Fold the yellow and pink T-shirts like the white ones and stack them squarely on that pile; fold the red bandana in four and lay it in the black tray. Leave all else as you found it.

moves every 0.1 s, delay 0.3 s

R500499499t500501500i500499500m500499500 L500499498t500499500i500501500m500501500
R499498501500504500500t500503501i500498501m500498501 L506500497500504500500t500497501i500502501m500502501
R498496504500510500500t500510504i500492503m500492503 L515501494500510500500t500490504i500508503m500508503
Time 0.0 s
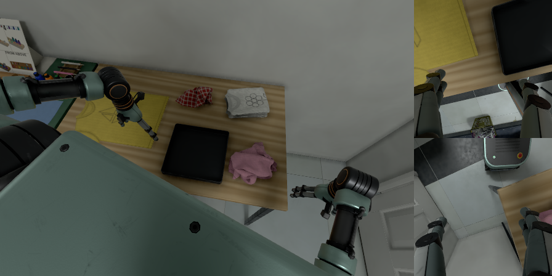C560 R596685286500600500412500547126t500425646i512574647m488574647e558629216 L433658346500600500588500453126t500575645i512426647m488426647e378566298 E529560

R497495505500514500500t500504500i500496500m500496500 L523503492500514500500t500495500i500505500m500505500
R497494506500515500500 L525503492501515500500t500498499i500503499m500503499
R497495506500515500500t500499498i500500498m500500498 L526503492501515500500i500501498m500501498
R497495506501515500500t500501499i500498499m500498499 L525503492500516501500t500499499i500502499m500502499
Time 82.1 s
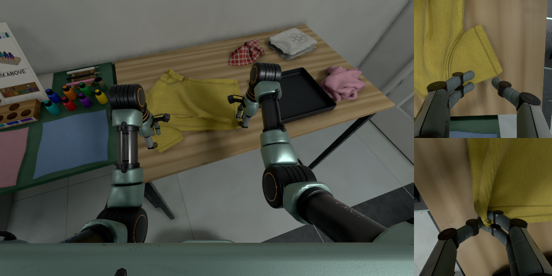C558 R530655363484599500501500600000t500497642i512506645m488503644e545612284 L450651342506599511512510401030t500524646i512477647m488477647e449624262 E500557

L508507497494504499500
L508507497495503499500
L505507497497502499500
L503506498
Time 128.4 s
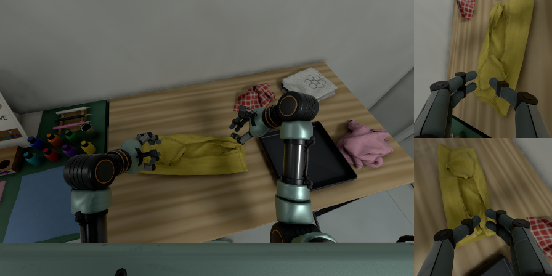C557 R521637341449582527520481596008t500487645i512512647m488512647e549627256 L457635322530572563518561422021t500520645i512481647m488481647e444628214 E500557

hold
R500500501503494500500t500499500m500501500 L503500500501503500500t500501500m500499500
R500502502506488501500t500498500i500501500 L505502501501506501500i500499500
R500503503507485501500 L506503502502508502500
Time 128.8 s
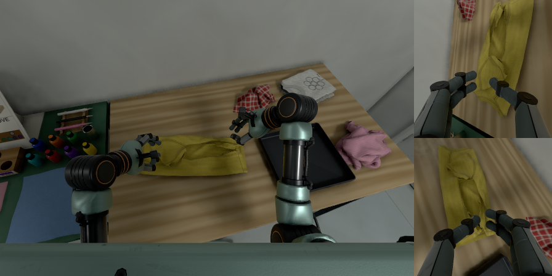C557 R521638341449582527519481596008t500487645i512512647m488512647e549627255 L457636322530572563518560422021t500520645i512481647m488481647e444628214 E500557

R499503503507485501500i500502500m500502500 L506503502502508502500t500501500m500499500
R499502504507485501500t500499500 L506503501502508502500i500499500
R499502503506485501500t500498500i500502500m500502500 L505503501502507502500t500501500i500499500m500499500
R499502503506485501500 L505503501502507502500
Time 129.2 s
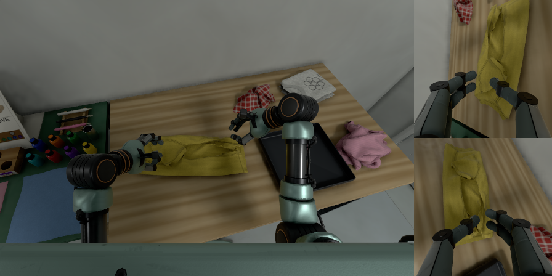C557 R521639342445580525509476597010t500486646i512513647m488513647e553627256 L458637323532572562513561422023t500521645i512481647m488481647e443628215 E500557

R499502503507485501500i500502500m500502500 L506503502502508502500t500501500i500499500m500499500
R499503503507485501500t500499500 L506503502502508502500
R499503503507485501500t500499500i500502500m500502500 L506503502501508501500t500501500i500499500m500499500
R499502503507486500500t500499500 L505503501501507501500
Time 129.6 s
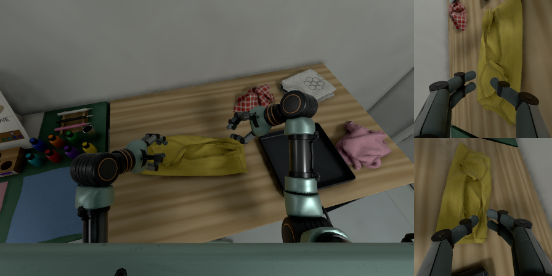C557 R520640344439577519486466593014t500484646i512515647m488515647e556627260 L461638324537571560501564423025t500522645i512480647m488480647e442629216 E500557

R499502503507486500500t500498500i500502500 L505503501502507502500t500501500i500499500m500499500
R499502503506486501500m500501500 L506503501502507502500
R499502503506485501500t500498500i500502500m500502500 L506502502502508502500t500501500i500499500m500499500
R499502503507485501500 L506503502502508502500
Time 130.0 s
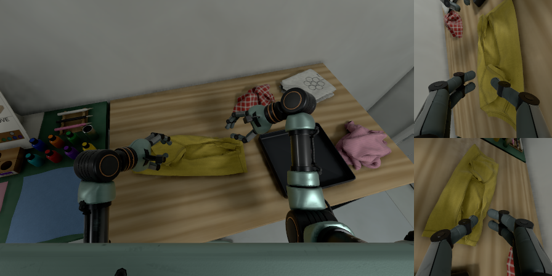C557 R520641345435575513470458585017t500483646i512516647m488517647e559625263 L463640325542571557492565425026t500522645i512479647m488479647e440629218 E500557

R498502503507485501500t500499500m500502500 L505503502502508502500t500501500i500499500m500499500
R498503503506485500500t500499500i500501500 L506503501502507501500
R498502503506486500500t500498500i500502500m500502500 L505503501501507502500t500501500i500499500m500499500
R499502503507486501500m500501500 L506503501501507502500
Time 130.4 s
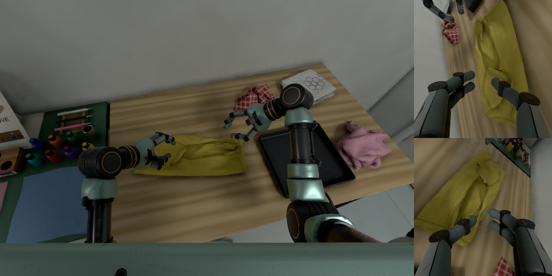C557 R519643347432573505451449571021t500480646i512518647m488518647e559624267 L466642326546571554481567428028t500523645i512478647m488478647e441629220 E500557

R499502503507485501500t500498500m500501500 L506502502502508502500t500501500i500499500m500499500
R499502503507485501500m500501500 L506503502502508501500
R498502503507485501500t500499500i500502500m500502500 L505503502502508502500t500501500
R498502503506486500500t500499500 L505503501502507502500
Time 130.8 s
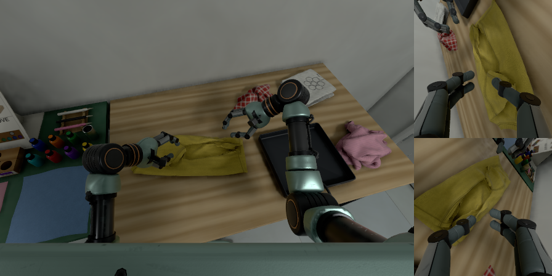C557 R518644348431572498438443554024t500479646i512520647m488520647e559621272 L468643327550571550472568432030t500524645i512477647m488477647e442630223 E500557

R499502503506485500500t500498500m500502500 L506503501502507502500t500501500i500499500m500499500
R499502503507485501500 L506503502502508502500
R499503503507486501500i500502500m500502500 L506503502502508502500t500501500i500499500m500499500
R498502503507486500500t500499500m500501500 L505502502502508502500
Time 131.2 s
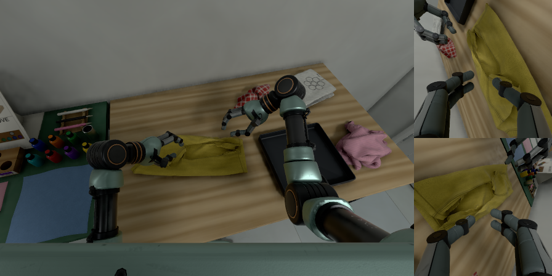C557 R518645349431572490431438536027t500478646i512521647m488521647e558618277 L471645328553571547463569437032t500525645i512476647m488476647e442630225 E500557

R498502503507486500500t500499500m500502500 L505502501501507501500t500501500i500499500m500499500
R498502503506485501500t500499500m500501500 L506503501501507501500
R498502503506485501500t500498500i500502500m500502500 L506503502502507502500m500499500
R498501503507485500500 L506503502502508502500
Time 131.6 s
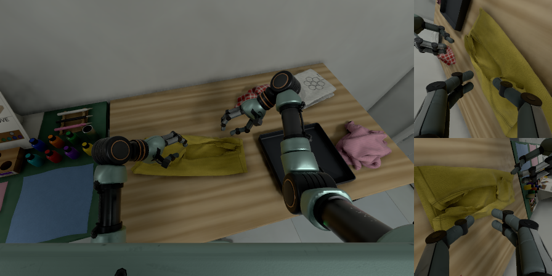C557 R517647351433572482425435512031t500476646i512523647m488523647e557615282 L473646329556571542454569445034t500526646i512475647m488475647e443630229 E500557

R499502503507485500500t500498500 L506503502502508502500t500501500i500499500m500499500
R499502503507486501500 L506503501502507502500
R498502503507486501500t500498500i500502500m500502500 L506502502502507502500t500501500i500498500m500499500
R498502503507486500500 L506503501501508502500
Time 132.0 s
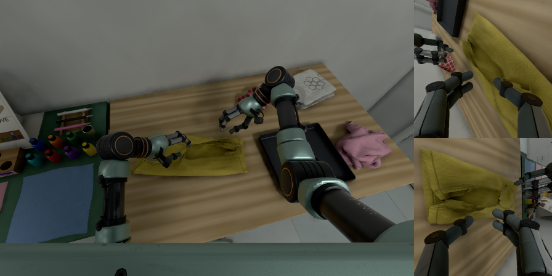C557 R516648352437574474426434489034t500474646i512525647m488525647e555610288 L476648330559572537447569452035t500527646i512475647m488474647e444630232 E500557

R498501503506486500500 L505502501501507501500
R499501501504491500500 L503501501501504501500
hold
hold
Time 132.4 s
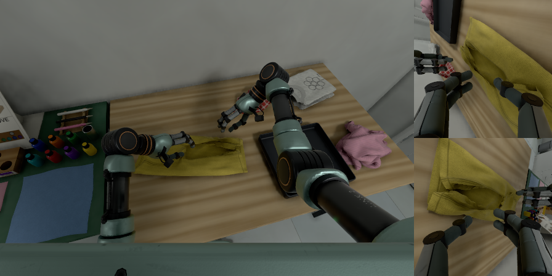C557 R516650354443576469431435468038t500472646i512527647m488527647e553606292 L478650331561573532440569459037t500528646i512473647m488474647e446630235 E500557

hold
hold
hold
L499499499
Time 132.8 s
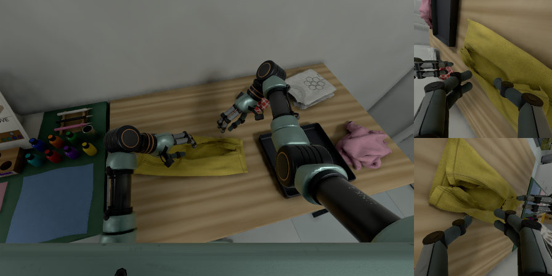C558 R516650354445577467434436460039t500472646i512527647m488527647e552604294 L479650331561573531438568462038t500528646i512473647m488473647e447630236 E500557

hold
hold
L500499498
hold
hold
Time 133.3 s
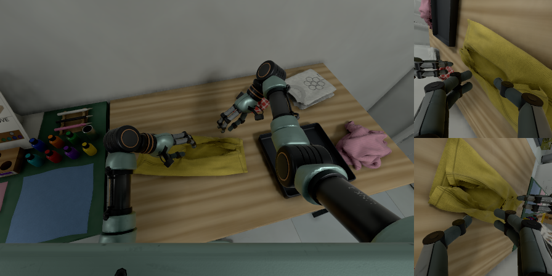C557 R516650354445577467434436460039t500472646i512527647m488527647e552604294 L479650331561573531438568462038t500528646i512473647m488473647e447630236 E500557

B499496503
B499490509
B498483517
B497475524
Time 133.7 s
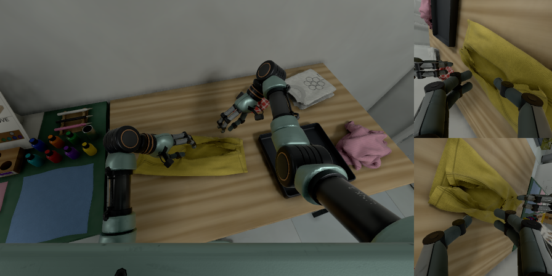C557 R516650354445577467434436460039t500472646i512527647m488527647e552604294 L479650331561573531438568462038t500528646i512473647m488473647e447630236 E500557

B496467530
B495461536
B495456542
B495450548
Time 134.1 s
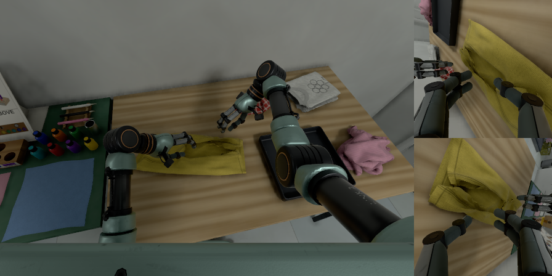C558 R516650354445577467434436460039t500472646i512527647m488527647e553604294 L479650331561573531438568462038t500528646i512473647m488473647e448630236 E500557

B495444553
B494438558
B494434562
B494432564
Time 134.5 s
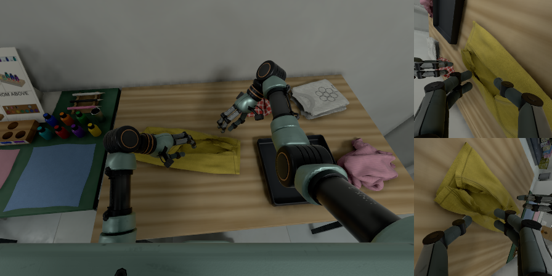C557 R516650355445577467434436460039t500472646i512527647m488527647e552604294 L479650331561573531438568462038t500528646i512473647m488473647e447630236 E500557

B494428568
B494426570
B494425571
B494425570
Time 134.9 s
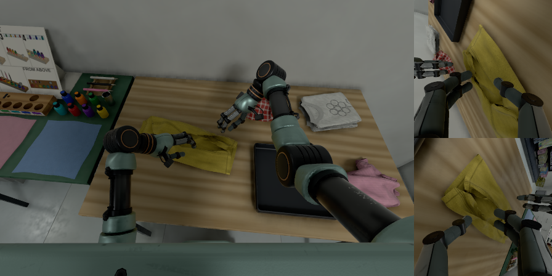C557 R516650355445577467434436460039t500472646i512527647m488527647e550604293 L479650331561573531438568462038t500528646i512473647m488473647e444630239 E500557

B494425571
B494426570
B494427569
B494430566
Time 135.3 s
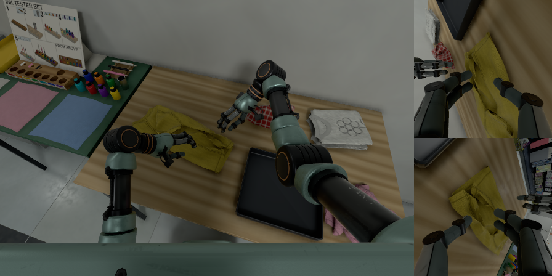C557 R516650355445577467434436460039t500472646i512527647m488527647e550604294 L479650331561573531438568462038t500528646i512473647m488473647e443630239 E500557

B494435562
B494437560
B494444553
B495447550
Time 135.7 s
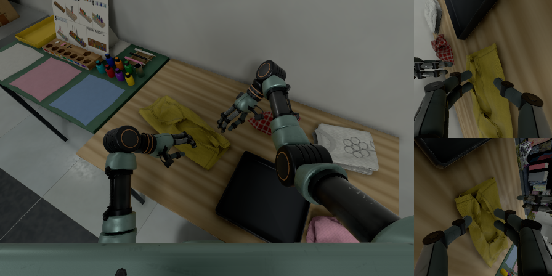C557 R516650355445577467434436460039t500472646i512527647m488527647e550604294 L479650331561573531438568462038t500528646i512473647m488473647e443630239 E500557

B495454544
B496459539
B496465533
B497474525
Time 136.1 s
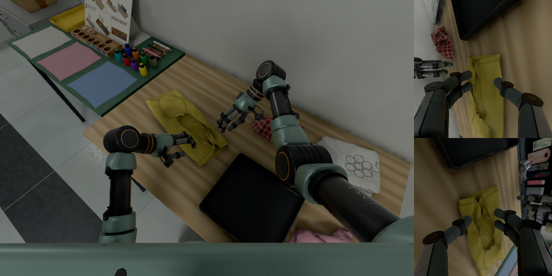C557 R515650355445577467434436460039t500472646i512527647m488527647e550604294 L479650331561573531438568462038t500528646i512473647m488473647e444630238 E500557

B497481519
B498488511
hold
hold
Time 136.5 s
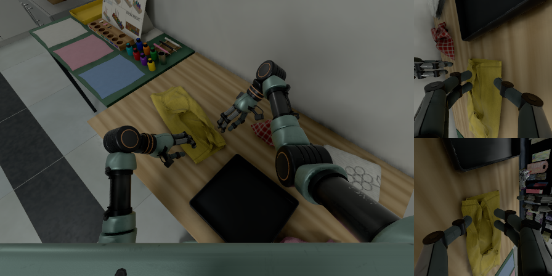C557 R515650355445577467434436460039t500472646i512527647m488527647e551604294 L479650331561573531437568462038t500528646i512473647m488473647e445630237 E500557

hold
hold
hold
hold
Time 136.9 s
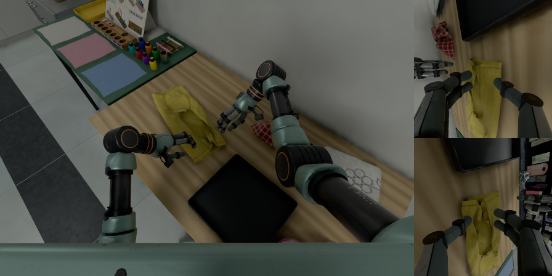C557 R515650354445577467434436460039t500472646i512527647m488527647e552604294 L479650331561573531438568462038t500528646i512473647m488473647e447630236 E500557

B499500499
B495500490
B488500474
B480500456
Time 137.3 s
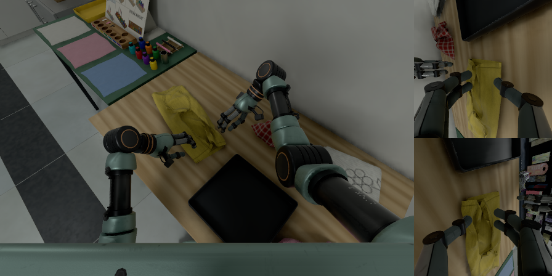C557 R516650354445577467434436460039t500472646i512527647m488527647e552604294 L479650331561573531438568462038t500528646i512473647m488473647e447630236 E500557

B474501442
B471501436
B471501437
B476501447
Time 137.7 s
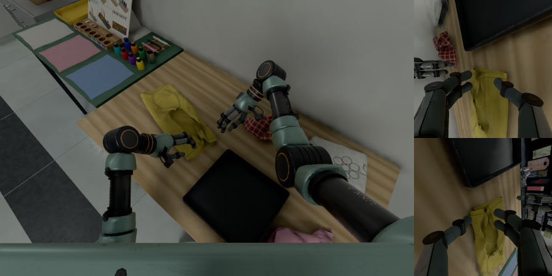C558 R516651354445577467434436460039t500472646i512527647m488527647e553604292 L479650330561573531438568462038t500528646i512473647m488473647e447630234 E500557

B482501461
B491500479
hold
hold
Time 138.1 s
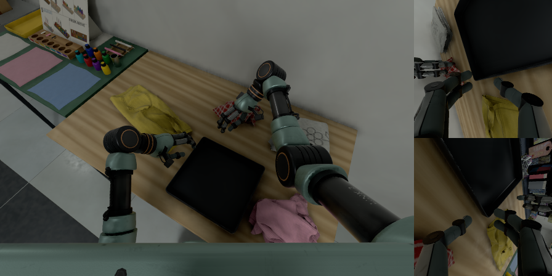C557 R515650355445577468434436460039t500472646i512527647m488527647e550604297 L479650331561573531437568462038t500528646i512473647m488473647e446630237 E500557

hold
hold
hold
R498499505504500494500 L486498504497496505500
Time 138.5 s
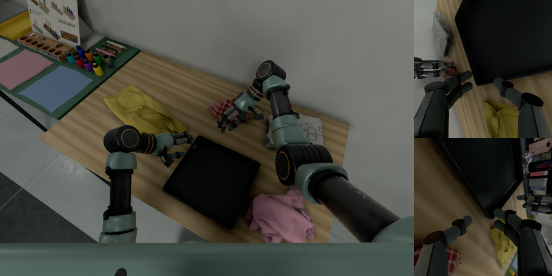C558 R516651355445577467434436460039t500472646i512527647m488527647e552604294 L479650331561573531438568462038t500528646i512473647m488473647e447630236 E500557

R496501514508499487500t500501500i500499500m500499500 L472499512494491509500i500501500
R494501517509499485500 L466500517493489511500
R495502515509499485500 L468501515493490511500
R497500514509499486500 L471500513493491511500
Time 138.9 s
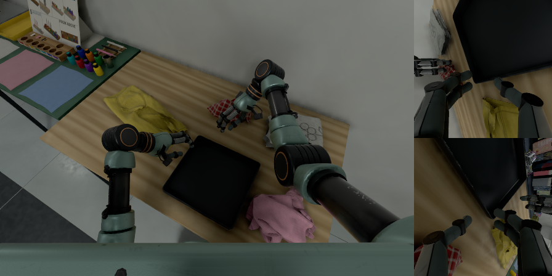C557 R515651357449581470431441458039t500472646i512527647m488527647e551604294 L475650333557576531436564458038t500528646i512473647m488473647e445630238 E500557

R497499513508499487500 L473501511493491511500t500499500
R497500511507500489500 L476502510494492511500
R497501509506500490500 L479503509494493510500
R498501508505500492500 L483503508493494509500
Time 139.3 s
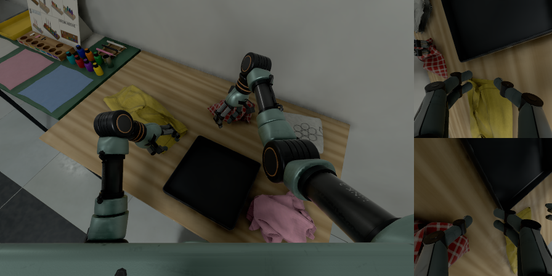C558 R514652363468593480422462451037t500472646i512526647m488527647e544601295 L462651338540587529435549443037t500528646i512473647m488473647e440629246 E500557

R499500507505499493500 L486503507493495509500
R499500504504500495500 L490504505494496509500
R499500502503500496500 L493504503494497508500
L497505501494498507500
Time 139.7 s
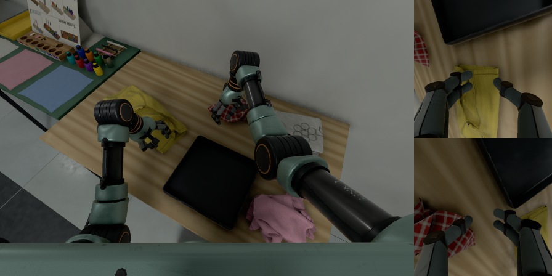C558 R513653368480597488418477448037t500472646i512526647m488526647e539598296 L453653342525594523435534432036t500527646i512473647m488473647e439628253 E500557

R500499500 L499507501494499507500
L501510500493500507500
L501512500494500506500
L501514499494500505500
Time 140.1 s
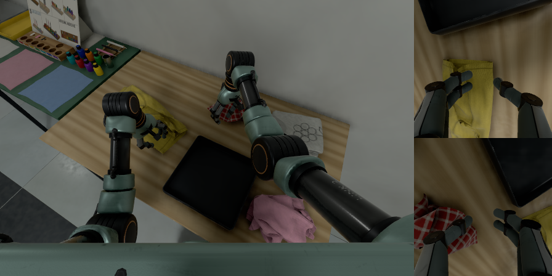C558 R513653369485598491417482447037t500472646i512526647m488526647e537597296 L450655343514598515435521427036t500527646i512473647m488473647e443626259 E500557

L501514499495500505500
L501509499
L500503499499500501500
hold
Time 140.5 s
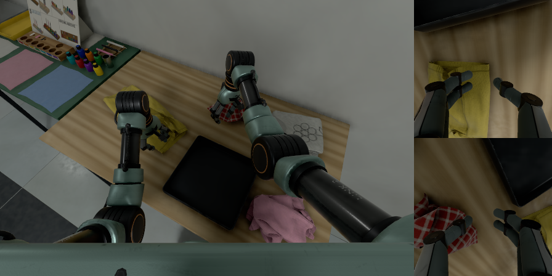C558 R513653369485598491417482447037t500472646i512526647m488526647e537597296 L450661343506600506433508426036t500527646i512473647m488473647e447624263 E500557

hold
hold
L501499499
R501498498
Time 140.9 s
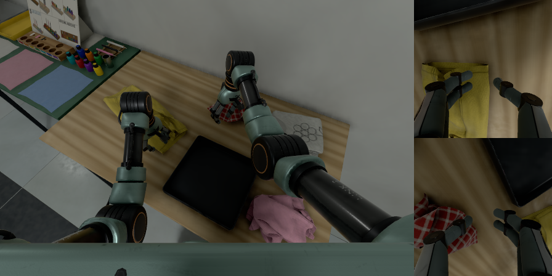C558 R513653369485598491417482447037t500472646i512526647m488526647e537597296 L450663343504600504433505426036t500527646i512473647m488473647e448624264 E500557

hold
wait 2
L503505501
L505510503
L505511503
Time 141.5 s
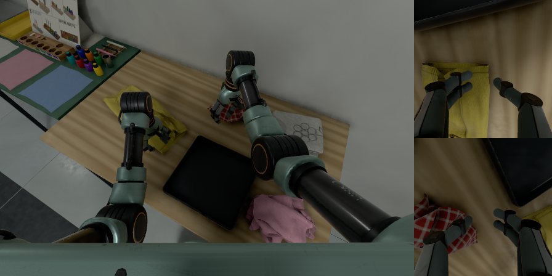C558 R513653369485598491417482447037t500472646i512526647m488526647e537597296 L450663343504600504433506426036t500527646i512473647m488473647e448624263 E500557

L503509502
L502507500
L501506499
L500505499
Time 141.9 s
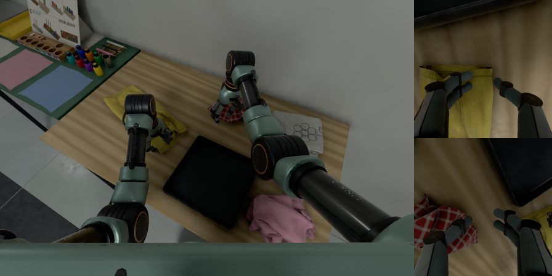C558 R513653369485598491417482447037t500472646i512526647m488526647e537597296 L452667345504600504433505426036t500527646i512473647m488473647e449624264 E500557

L500504499
L500502499
hold
Lm500500499
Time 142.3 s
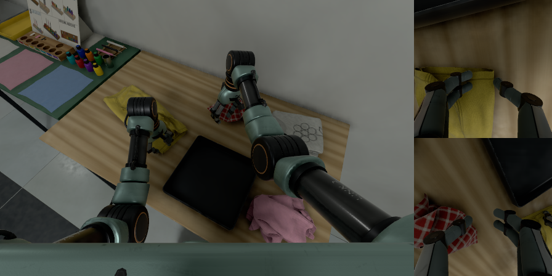C558 R513653369485598491417482447037t500472646i512526647m488526647e537597296 L452670345504600504433506426036t500527646i512473647m488473647e449624264 E500557

hold
Li500501500m500501500
L500500499t500494498i500506498m500505499
Lt500487496i500511497m500510498
L500500499t500479493i500516495m500516496
Lt500477490i500519493m500520493
Lt500482493i500516495m500517495
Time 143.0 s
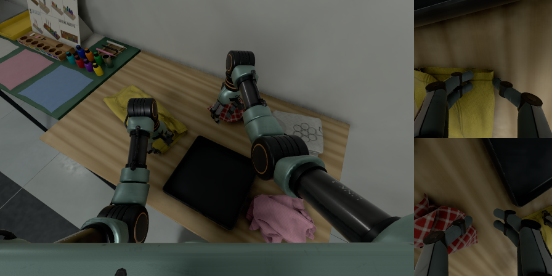C558 R513653369485598491417482447037t500472646i512526647m488526647e537597296 L452670345504600504433506426030t500524645i512477646m488476646e449624263 E500557

Lt500491498i500509498m500510498
Lt500496500i500506500m500505500
hold
Lt500497500i500505499m500505499
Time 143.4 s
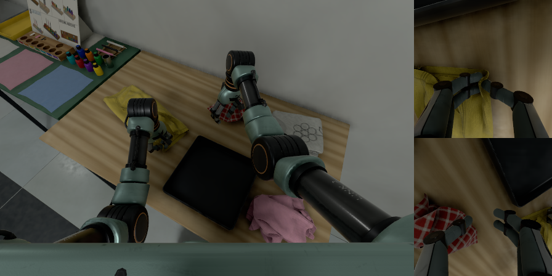C558 R513653369485598491417482447037t500472646i512526647m488526647e537597296 L452671345504600504433506426000t500505639i512491643m488491643e449624263 E500557

Lt500495499i500506498m500506498
Lt500494498i500507498m500507498
Lt500491496i500510496m500509496
Lt500487493i500513494m500513494
Lt500485492i500515493m500514494
Lt500484491i500516493m500515493
Lt500484491
Lt500483491m500515493
Li500516492
Li500517492
Lm500516493
Lt500483490
hold
Lm500516492
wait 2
L499499498505500496500
L499499498509500492500
L499498497511500490500
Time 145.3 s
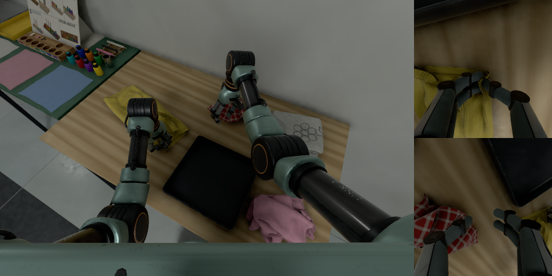C558 R513653369485598491417482447037t500472646i512526647m488526647e537597296 L452670345504600504433506426000t500505642i512492645m488493645e449624263 E500557

L499497498512500489500
L499498498512500489500
L499498498511500490500
L499498498511501490500
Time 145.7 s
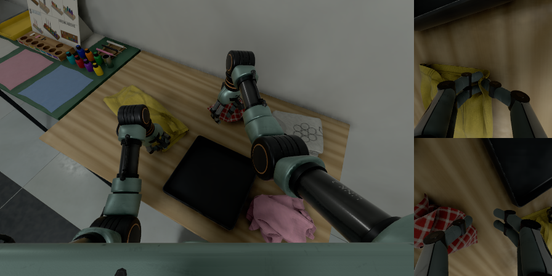C558 R513653369485598491417482447037t500472646i512526647m488526647e537597296 L452670345515598516435522427000t500505642i512492645m488493645e445626258 E500557

L500498498512501490500
L499498498512500489500
L499498498511500489500
L500498499507500494500
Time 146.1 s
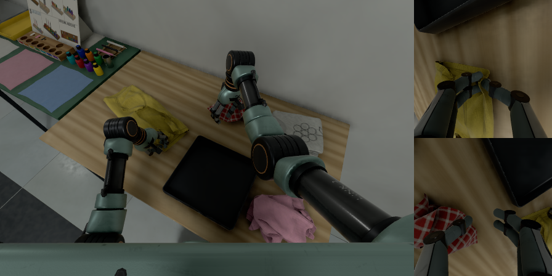C558 R513653369485598491417482447037t500472646i512526647m488526647e537597296 L452669345528591532439542433000t500505642i512492645m488493645e437629248 E500557

hold
hold
hold
L500499499
